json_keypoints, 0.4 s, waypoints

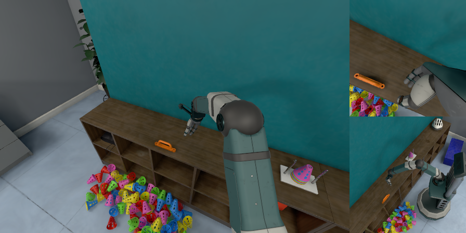R 647 134 186, -27 41 -87, 74 -48 -46, 35, tips 15 22 125, 21 72 126, 4 72 125. Base. Camera 25 177 834, 76 4 -65, 5 -100 0
{"arm": {"points": [679.5, 84.8, 290.0, 626.1, 147.6, 198.5, 667.4, 120.9, 172.9], "thumb": [15.1, 21.7, 124.5], "index": [20.8, 72.1, 125.7], "middle": [4.0, 72.1, 125.2]}, "base": [0.0, 0.0, 0.000]}

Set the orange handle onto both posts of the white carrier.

{"arm": {"points": [734.9, 218.6, 272.4, 656.5, 262.2, 188.0, 698.9, 243.5, 157.3], "thumb": [14.9, 21.4, 124.6], "middle": [3.9, 72.4, 125.0]}}
